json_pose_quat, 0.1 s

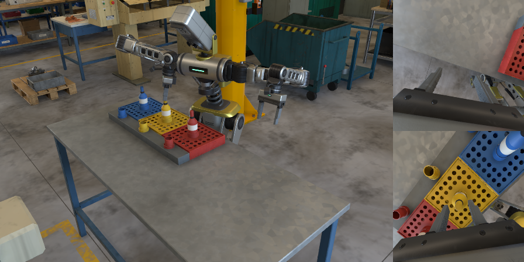R 295 -96 187, 13 -16 -98, -80 -59 0, 45. L 323 484 202, 25 -5 -97, -21 -98 0, 75. Base. Camera 1658 986 904, -74 -48 -47, -53 85 -4
{"right": {"position": [0.295, -0.096, 0.187], "rotation": [0.045, 0.888, -0.448, 0.094], "gripper": 0.045}, "left": {"position": [0.323, 0.484, 0.202], "rotation": [0.014, 0.986, -0.106, 0.130], "gripper": 0.075}, "base": [0.000, 0.000, 0.000]}

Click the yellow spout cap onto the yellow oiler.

{"right": {"position": [0.298, -0.105, 0.220], "rotation": [0.046, 0.888, -0.448, 0.093]}}
